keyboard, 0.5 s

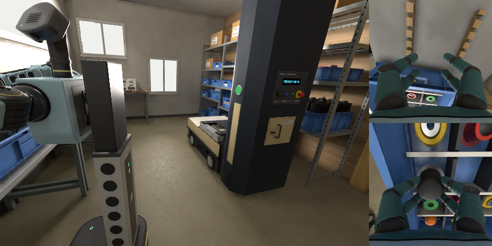R -823 287 673, 0 100 0, -95 0 -32, 35, tips 19 -25 130, 19 26 130, -19 24 130, -19 -24 130. L -853 229 207, 0 100 0, -87 0 -49, 47, tips 19 32 131, 19 -32 131, -19 -31 131, -19 32 130. Base. Camera 1220, 1 30 95, 100 -3 0

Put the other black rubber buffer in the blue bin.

R> f61 s1 x15
